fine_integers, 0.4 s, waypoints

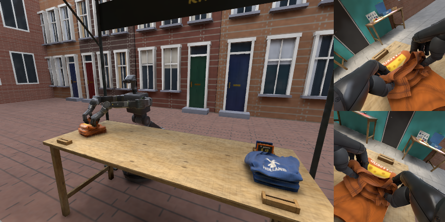R 631 -50 97, 2 27 -96, 100 8 4, 7, tips 17 39 123, 22 61 126, 4 60 126, -13 52 122, -27 55 109. L 635 68 97, 0 -27 -96, -99 16 -4, 6, tips 17 -39 123, 21 -60 126, 4 -60 125, -13 -58 120, -27 -56 109. Base. Camera 1349 1440 545, -79 -58 -22, -59 81 0
63051,-5048,9704,-19986,-21773,-3221,668,1708,3874,12330,2183,6078,12625,398,6006,12602,-1257,5231,12178,-2746,5480,10935,63471,6762,9732,19050,-22512,3076,619,1681,-3894,12301,2134,-6013,12553,422,-6013,12488,-1256,-5831,12041,-2732,-5609,10881,0,0,0

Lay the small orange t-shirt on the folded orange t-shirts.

62760,-5040,8746,-20030,-21839,-3368,0,1769,5757,11555,2058,4600,12112,476,5227,12195,-1257,5222,12178,-2738,5514,10936,63236,6755,8740,19086,-22593,3225,0,1727,-5597,11566,2036,-4613,12044,466,-5471,12303,-1249,-5822,12061,-2722,-5652,10883,-4,10,2
